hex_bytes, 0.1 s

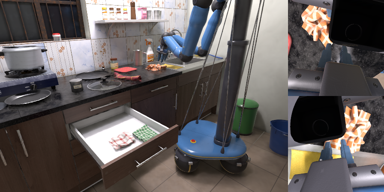R 177 284 1664, -35 94 -6, -87 -29 41, 24. L 144 284 1594, -18 94 30, 87 30 -40, 24. Base. Camera 1182, -1 37 93, 100 4 0

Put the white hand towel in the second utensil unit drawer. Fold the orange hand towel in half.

800800800800800800BEF800800800800800800BEB7FB7E27DB
